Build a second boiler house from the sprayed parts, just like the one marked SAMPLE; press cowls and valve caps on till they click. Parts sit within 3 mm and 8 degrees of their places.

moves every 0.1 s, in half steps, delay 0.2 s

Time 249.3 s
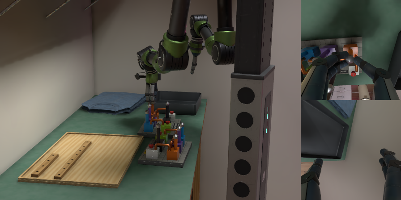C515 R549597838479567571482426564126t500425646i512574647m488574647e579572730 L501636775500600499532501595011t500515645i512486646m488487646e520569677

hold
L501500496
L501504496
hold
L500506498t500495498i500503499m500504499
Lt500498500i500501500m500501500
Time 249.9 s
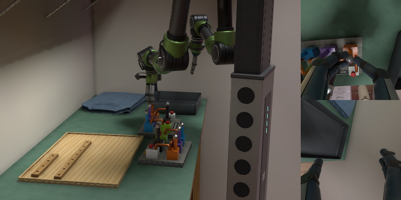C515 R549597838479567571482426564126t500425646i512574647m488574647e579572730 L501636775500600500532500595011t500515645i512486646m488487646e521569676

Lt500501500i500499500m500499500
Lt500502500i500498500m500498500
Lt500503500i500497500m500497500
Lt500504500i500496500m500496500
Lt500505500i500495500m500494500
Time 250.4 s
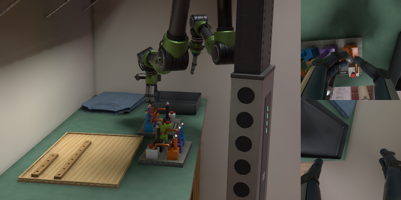C515 R549597838479567571482426564126t500425646i512574647m488574647e579572730 L501637775500600500532500595015t500516645i512485646m488485647e520569676

hold
Lm500497500
hold
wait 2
L501486498
L501474496t500502500i500498500m500498500
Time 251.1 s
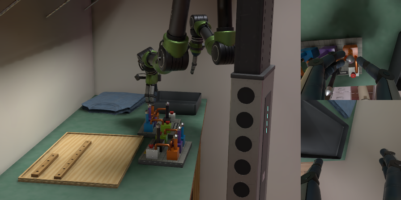C515 R549597838479567571482426564126t500425646i512574647m488574647e579572730 L501637775500600500532500595026t500522645i512479646m488479647e520569676

L501456496
L501444496m500499500
L499440494
L491442488
L469444469
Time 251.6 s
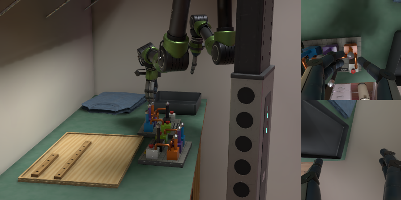C515 R549597838479567571482426564126t500425646i512574647m488574647e579572730 L501631775500600500532500595029t500523645i512478647m488478647e521569675

L443446446t500504500i500496500m500496500
L412448419t500513500i500487500m500487500
L390450398t500515500i500485500m500485500
L373452381
L368452377
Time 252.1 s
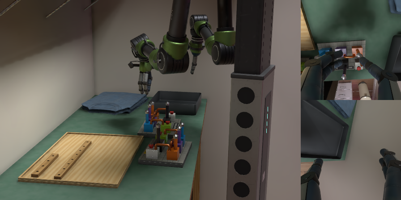C515 R549597839479567571482426564126t500425646i512574647m488574647e579572730 L492620767500600501532499595043t500531646i512471647m488471647e520570671

L373466381
L384484393
L413510419
L443528444
L472528470
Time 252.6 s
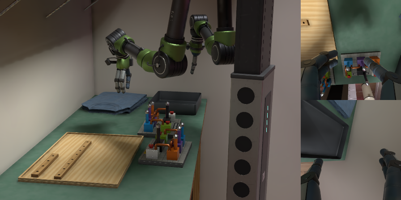C515 R549597838479567571482426564126t500425646i512574647m488574647e579572730 L468614745500600501532499595060t500539645i512462646m488463647e517572663

L488518485
hold
hold
hold
hold
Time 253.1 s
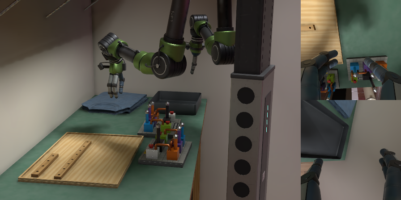C515 R549597838479567571482426564126t500425646i512574647m488574647e579572730 L462617740500600500532500595060t500539645i512462646m488462647e516572661

hold
hold
hold
hold
hold
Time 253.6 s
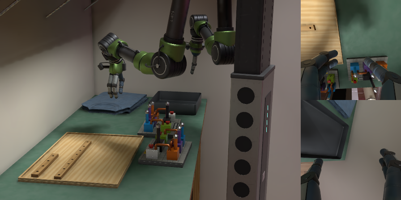C515 R549597838479567571482426564126t500425646i512574647m488574647e579572730 L462618740500600500532500595060t500539645i512462646m488462647e516572661

hold
hold
hold
hold
hold
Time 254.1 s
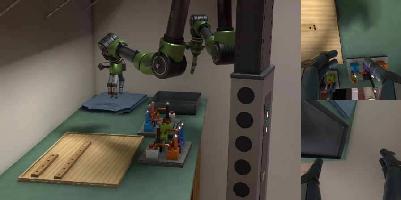C515 R549597838479567571482426564126t500425646i512574647m488574647e579572730 L462618740500600500532500595060t500539645i512462646m488462647e516572661

done
